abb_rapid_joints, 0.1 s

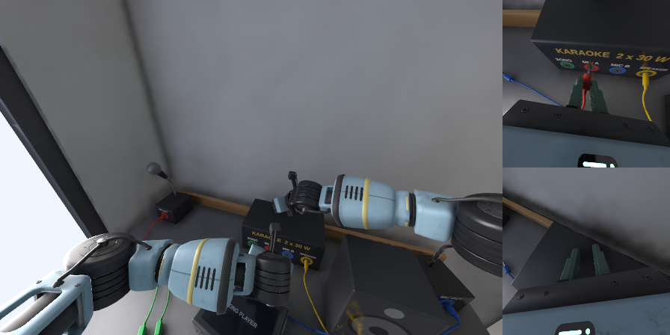R joints 115 27 -108 81 -122 41 54, 699 -110 921, 65 24 -72, 35 -94 0, 24. L joints 97 8 -96 101 -153 88 72, 520 -49 878, 70 -4 -72, -32 -91 -26, 14. Torso joints 427. Base. Camera 191 0 1364, 88 0 -47, 0 -100 0
T_ROB_R: MoveAbsJ [115.4,27.1,-107.5,81.2,-122.1,40.6,53.8], vmax, fine, tool0;
T_ROB_R: g_MoveTo 24.0;
T_ROB_L: MoveAbsJ [97.0,7.7,-95.5,101.1,-152.7,88.2,72.0], vmax, fine, tool0;
T_ROB_L: g_MoveTo 13.6;
Set_torso [426.8];
Set_base [0.0,0.0,0.0];

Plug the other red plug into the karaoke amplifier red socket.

T_ROB_R: MoveAbsJ [114.5,25.9,-108.2,79.4,-121.2,40.5,52.8], vmax, fine, tool0;
T_ROB_R: g_MoveTo 24.5;
T_ROB_L: MoveAbsJ [95.2,7.4,-97.3,98.8,-154.9,85.7,72.6], vmax, fine, tool0;
T_ROB_L: g_MoveTo 0.3;
Set_torso [425.7];
Set_base [0.1,0.1,0.0];
